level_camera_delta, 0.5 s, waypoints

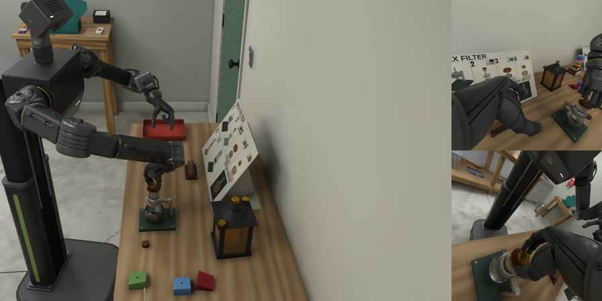R -184 927 1140, 0 100 0, -67 0 75, 30, tips 13 18 104, 20 60 105, 5 61 105, -8 34 56, -18 33 50. L -183 844 1391, -6 71 -70, -100 0 8, 37, tips 12 -5 105, 13 -73 106, 6 -37 62, -8 -33 55, -18 -32 50. Base. Camera 1096, 4 56 83, 100 -7 0

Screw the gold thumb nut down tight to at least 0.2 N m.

R501500500500509500490t500507499i500496500m500497499r500500499l500500499 L500500500500500500501t500500500i500500500m500500500r500500500l500500500
